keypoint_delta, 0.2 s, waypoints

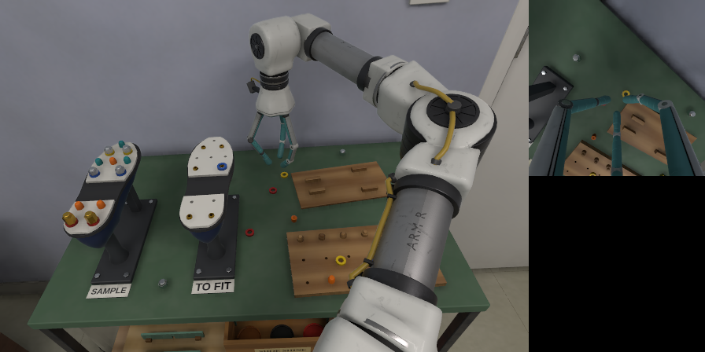R 0 518 631, -1 100 -1, 98 1 18, 27, tips 0 -20 200, 17 10 200, -17 10 200. Base. Camera 590, -4 67 74, 100 6 0

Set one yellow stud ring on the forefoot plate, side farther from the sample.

R515558518498500499506500501t500500500i500500500m500500500 B500500500
